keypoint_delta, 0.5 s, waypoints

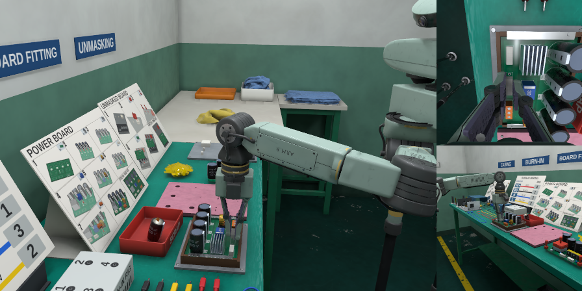R 43 482 814, 0 100 0, -99 0 10, 9. Base. Camera 543, 0 32 95, 100 -1 0

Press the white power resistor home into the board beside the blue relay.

R500513500491500501509500500
